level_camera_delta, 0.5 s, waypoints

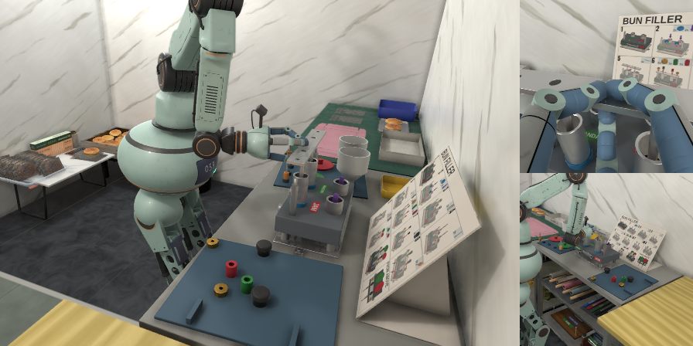R 131 306 883, 100 -1 4, 4 58 -81, 3, tips 0 -6 145, 6 3 146, -12 8 146. Base. Camera 543, 2 41 91, 100 -5 0

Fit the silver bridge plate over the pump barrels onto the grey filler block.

R500513501500500500503t500514492i481490487m520487487 B500500500
